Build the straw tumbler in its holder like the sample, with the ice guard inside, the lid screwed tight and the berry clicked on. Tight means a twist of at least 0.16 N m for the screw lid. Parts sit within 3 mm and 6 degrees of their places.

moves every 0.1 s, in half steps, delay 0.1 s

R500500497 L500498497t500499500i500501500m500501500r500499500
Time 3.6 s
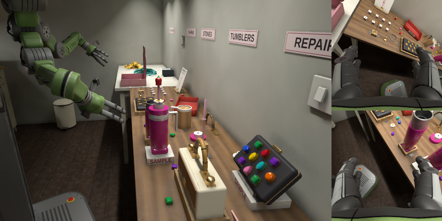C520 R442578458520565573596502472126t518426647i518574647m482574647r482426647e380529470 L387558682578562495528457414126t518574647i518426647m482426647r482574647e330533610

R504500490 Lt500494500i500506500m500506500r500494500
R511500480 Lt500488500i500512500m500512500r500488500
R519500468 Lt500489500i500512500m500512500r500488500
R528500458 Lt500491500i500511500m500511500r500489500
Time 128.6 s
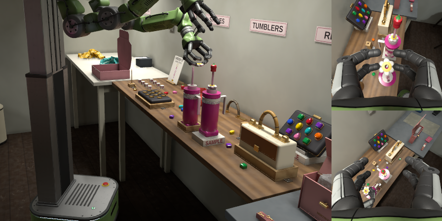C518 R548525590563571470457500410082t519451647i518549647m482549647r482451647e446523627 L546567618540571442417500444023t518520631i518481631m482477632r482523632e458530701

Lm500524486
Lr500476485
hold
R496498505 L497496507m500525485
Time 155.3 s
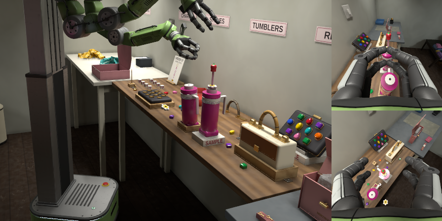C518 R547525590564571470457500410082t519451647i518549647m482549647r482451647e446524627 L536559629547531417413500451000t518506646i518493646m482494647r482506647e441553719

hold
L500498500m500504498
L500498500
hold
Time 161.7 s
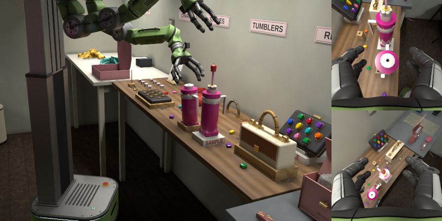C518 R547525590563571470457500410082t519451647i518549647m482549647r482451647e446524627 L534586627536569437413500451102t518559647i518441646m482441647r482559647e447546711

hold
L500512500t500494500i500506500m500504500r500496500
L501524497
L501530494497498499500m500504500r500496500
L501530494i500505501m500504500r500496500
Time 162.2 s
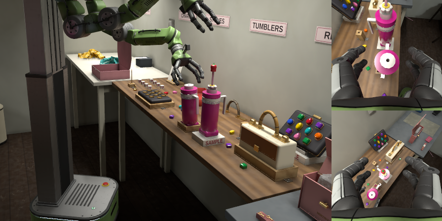C518 R547525590563571470457500410082t519451647i518549647m482549647r482451647e446524627 L534589626536568437413500451092t518554647i518446646m482444647r482556647e448546710

L500528496t500487500i500522500m500521500r500479500
L501522497t500499500i500500501m500501500r500498500
L500514500t500503500i500495500
Lr500509499
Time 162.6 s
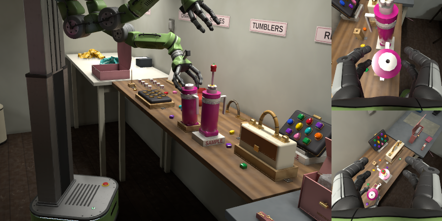C518 R548525590563571470457500410082t519451647i518549647m482549647r482451647e446524627 L535595625536568436413500450077t518548647i518455647m482453647r482547647e449547709

Li500495499
Lr500502500
hold
Lm500501500
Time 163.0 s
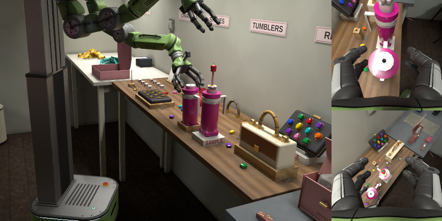C518 R548525590563571470457500410082t519451647i518549647m482549647r482451647e446524627 L535596625536568436413500450090t518553647i518447647m482446647r482553646e449547709

hold
Lt500493500i500506500m500499500r500495500
Lt500488500i500511500r500489500
Li500511500r500489500
Lt500502500i500502500m500506500r500498500
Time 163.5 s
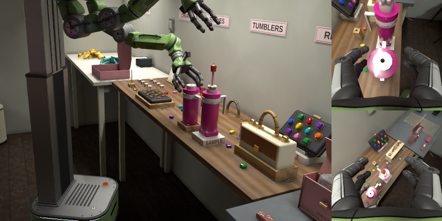C518 R548525590563571470457500410082t519451647i518549647m482549647r482451647e446524627 L535596625536568436413500450074t518545647i518454647m482444647r482547647e449547709

Lt500502500i500505500m500513500r500496500
Lt500496500i500510500m500520500r500490500
Li500512499m500517500r500488499
Lt500487498i500516497m500520498r500483497
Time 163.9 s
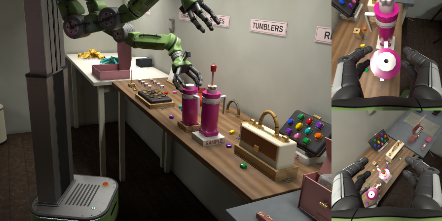C518 R548525590563571470457500410082t519451647i518549647m482549647r482451647e446524627 L535596625536568436413500450064t518542647i518462647m482454647r482542647e449547709

Lt500489498i500512497m500520497r500482497
Lt500503500i500491501m500506500r500499500
Lm500507500
Lm500508500
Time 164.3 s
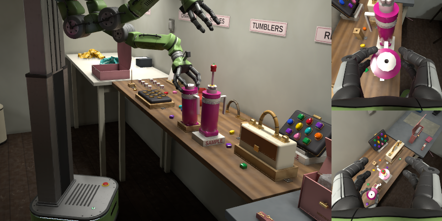C518 R548525590563571470457500410082t519451647i518549647m482549647r482451647e446524627 L535596625536568436413500450057t518538646i518465646m482454647r482543647e449547709

Lm500509500r500497500
Lm500509500r500496500
Li500499500m500510500r500495500
Lm500510500
L497498502500500500500m500511499r500494500
L499500503m500511499r500493499
L503500505499500503500m500512499
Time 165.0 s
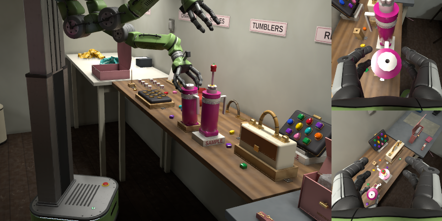C518 R548525590563571470457500410082t519451647i518549647m482549647r482451647e446524627 L535595625536568436413500450065t518541646i518460647m482456647r482544647e449547709

L506502506499500506500m500512499r500491499
L507502507497500507500m500512499
L507502507m500513499r500490500
L507504507499500506500r500489500
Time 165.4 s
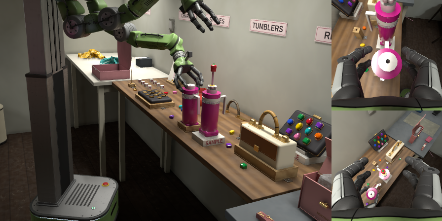C518 R547525590563571470457500410082t519451647i518549647m482549647r482451647e446524627 L536596625534568436413497451065t518541646i518460647m482457646r482545646e451546709

L506504506499500506500r500488500
L506504506499500506500m500514499
L503504505r500487500
L500504504m500515499r500486499
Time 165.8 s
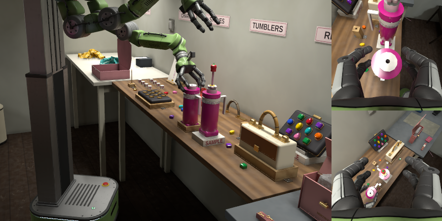C518 R547525590563571470457500410082t519451647i518549647m482549647r482451647e446524627 L538596626532569435413493451065t518541647i518460647m482457646r482544646e454544709

hold
Lm500515499r500485499
Lm500516499r500484499
Lr500483499
Lr500482499
Lt500506500i500493500m500510500r500489500
Lt500512500i500487500m500503501r500495501
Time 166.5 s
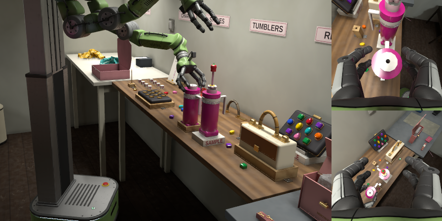C518 R547525590563571470457500410082t519451647i518549647m482549647r482451647e446524627 L539596626531569435413493451068t518542647i518458647m482457647r482545647e454544709

Lm500501501r500497501
Lm500499501r500498501
Lm500498500r500499501
Lm500497500r500501500
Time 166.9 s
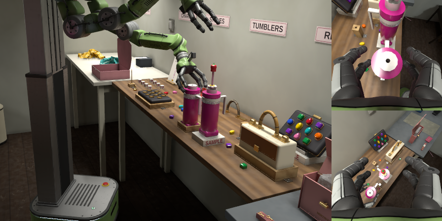C518 R547525590563571470457500410082t519451647i518549647m482549647r482451647e446524627 L539597627531569435413493451089t518552647i518447647m482455648r482546647e454544709

Lm500496500r500502500
Lm500494499r500503500
Lm500494499r500504499
Lr500505499
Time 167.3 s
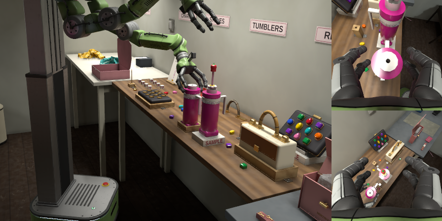C518 R548525590563571470457500410082t519451647i518549647m482549647r482451647e446524627 L539597626531569435413493451090t518553647i518447647m482449647r482549647e454544709

hold
hold
hold
Lr500501500
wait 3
R495500508 L496478505
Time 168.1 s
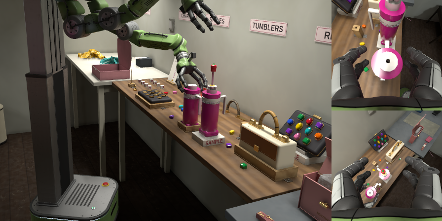C518 R548525590563571470457500410082t519451647i518549647m482549647r482451647e446524627 L539597626531569435413493451090t518553647i518447647m482447647r482553647e454544709

R494502513499500498500 L493456511498498501500
R491502520 L493438523500496500500
R490504525498500497500 L493434538500494500500
R487504529498502497500 L495438560499488498500
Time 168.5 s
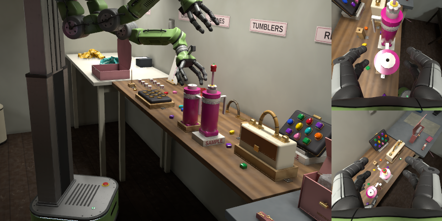C518 R547526593564570469457500410082t519451647i518549647m482549647r482451647e444526629 L538586631533569436415493448090t518553647i518447647m482447647r482553647e451543712

R488508533498502497500 L499450581500482496500
R487510539498500497500 L503456595500478496500
R485510540497500495500 L505458598500476496500
R485510540 L505460598500474496500
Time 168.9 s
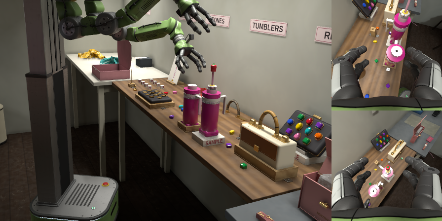C518 R545528599566568468456500410082t519451647i518549647m482549647r482451647e442529632 L539577646543568440422494438090t518553647i518447647m482447647r482553647e445546719

R486512542500502496500 L505462598500474496500
R486512542499502494500e491510513 L505462598499476494500e471516532
R486512542497500495500e479518523 L504462597500476496500
R483512541497500495500e479520520 L504460597500474496500
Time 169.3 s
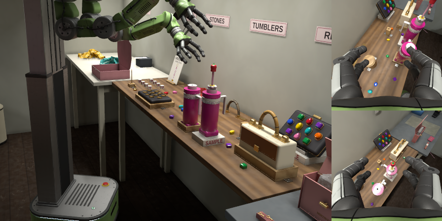C518 R542531608568565466455500411082t519451647i518549647m482549647r482451647e438534637 L541569667555565448434497425090t518553647i518447647m482447647r482553647e438549727

R483510541497502495500 L505460598501474494500
R485512540498502497500 L505462598501474494500
R486512542498500497500 L505460598500474496500
R487512539497500495500 L504462597500476496500
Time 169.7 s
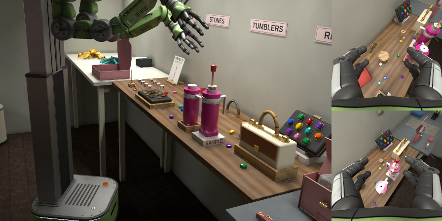C518 R540533616570562464454500411082t519451647i518549647m482549647r482451647e433538641 L543560688566563459449498414090t518553647i518447647m482447647r482553647e432550733

R487512539499502494500 L504462597500476496500
R486510535500502496500 L505460596501474494500
R487510529 L505460596501474494500
R490508525499500498500 L503462592500476496500
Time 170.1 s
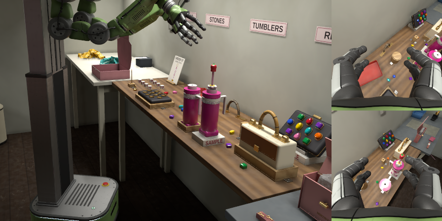C518 R537536625571559463454500411082t519451647i518549647m482549647r482451647e428542645 L545551711575560474467499405090t518553647i518447647m482447647r482553647e429548738

R492506521498500497500 L504464585500478496500
R492504517 L502472567500482496500
R493504511 L500478549501486497500
L499488524
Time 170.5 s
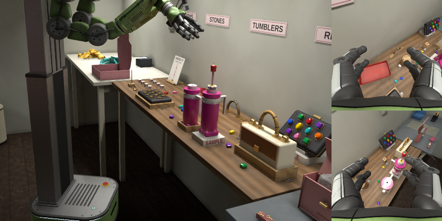C518 R536537628572558462454500411082t519451647i518549647m482549647r482451647e427543646 L546546726580558482479499402090t518553647i518447647m482447647r482553647e429547740

R498500501
hold
hold
hold
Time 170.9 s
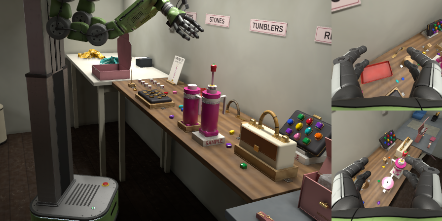C518 R536537629572558462454500411082t519451647i518549647m482549647r482451647e427543646 L546545728580558484481500402090t518553647i518447647m482447647r482553647e429547740

hold
R496498498
hold
R498500497
hold
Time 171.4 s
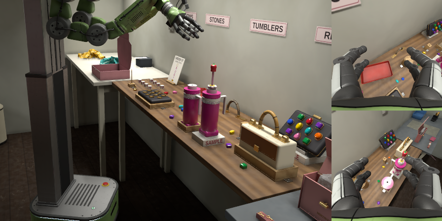C518 R536537629572558462454500411082t519451647i518549647m482549647r482451647e427543646 L546545727580558484481500402090t518553647i518447647m482447647r482553647e429547740

hold
hold
L497498499 B501499499
B504497496
R497498499 B508492490
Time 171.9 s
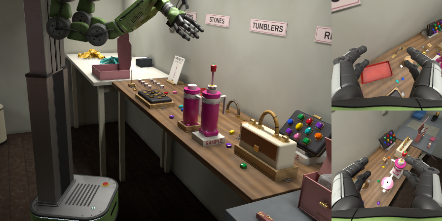C518 R536537628572558462454500411082t519451647i518549647m482549647r482451647e427544645 L546545727580558484481500402090t518553647i518447647m482447647r482553647e430547740

B513487484
B518482479
B523478474
B527473468
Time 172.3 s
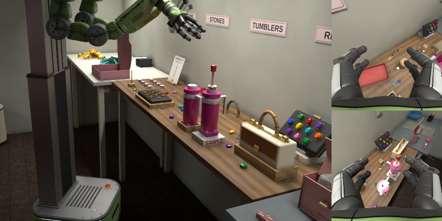C518 R538537614570558458449500414082t519451647i518549647m482549647r482451647e430544635 L553545712579558480476499403090t518553647i518447647m482447647r482553647e439547729

B531469463
B535466459
B538462455
B541459451
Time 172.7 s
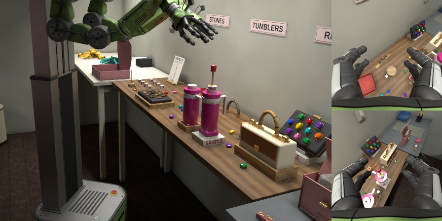C518 R540537586566558452441500419082t519451647i518549647m482549647r482451647e434544620 L564545682577558472467500406090t518553647i518447647m482447647r482553647e450547712

B543455448
B546453445
B548450442
B549449440
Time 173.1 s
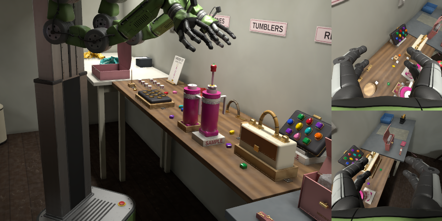C518 R537537542558558443430500429082t519451647i518549647m482549647r482451647e438544591 L576545634572558461453499412090t518553647i518447647m482447647r482553647e468547680

B550447438
B551447437
B552446437
B552446437
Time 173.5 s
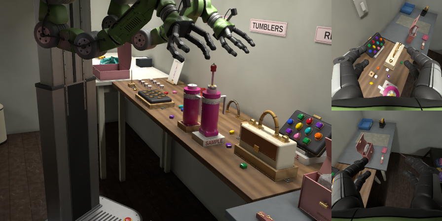C518 R525537491546558433418500443082t519451647i518549647m482549647r482451647e436544557 L580545574563558449437500422090t518553647i518447647m482447647r482553647e482547639

B552446437
B551447438
B549449440
B547451442
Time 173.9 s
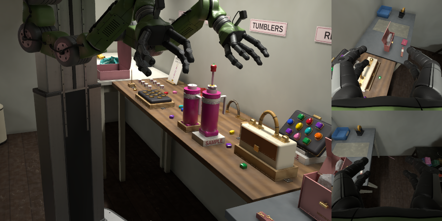C518 R501538435532558425408500461082t519451647i518549647m482549647r482451647e426544515 L571545505552558437423500437090t518553647i518447647m482447647r482553647e489547585

B546453445
B544455448
B541458451
B537462454
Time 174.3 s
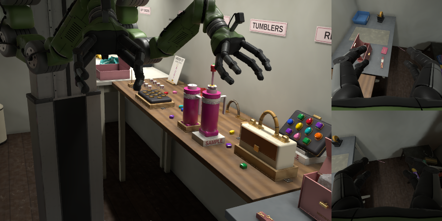C518 R473537397519558421403500476082t519451647i518549647m482549647r482451647e413544489 L554545455541558430414500450090t518553647i518447647m482447647r482553647e486547548

B534465458
B531469463
B527474469
B523478474
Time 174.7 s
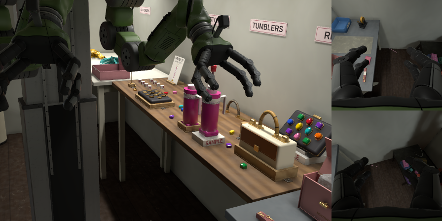C518 R449538372510558419401500488082t519451647i518549647m482549647r482451647e401544471 L537545419532558425408500460090t518553647i518447647m482447647r482553647e481547522

B518482478
B514487484
B509492490
B504496495
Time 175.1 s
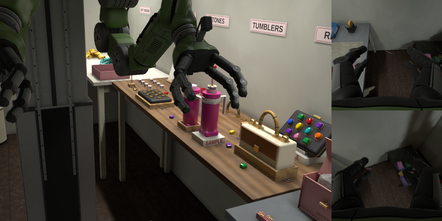C518 R438538361505558419400500494082t519451647i518549647m482549647r482451647e396544465 L527545404528558424406500465090t518553647i518447647m482447647r482553647e478547512

hold
hold
hold
hold
